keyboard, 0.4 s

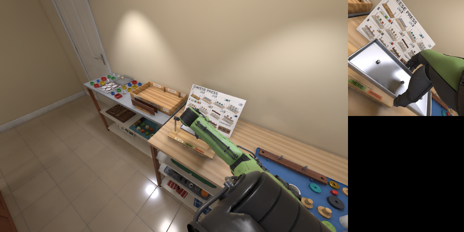R 157 560 506, 22 98 -5, 56 -9 82, 78, tips 16 1 125, 23 93 126, 6 93 125, -10 43 55. Base. Head -38 41. Camera 1644, 0 66 75, 100 0 0

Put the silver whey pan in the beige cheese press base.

> d1 x15 B -2 0 5.1
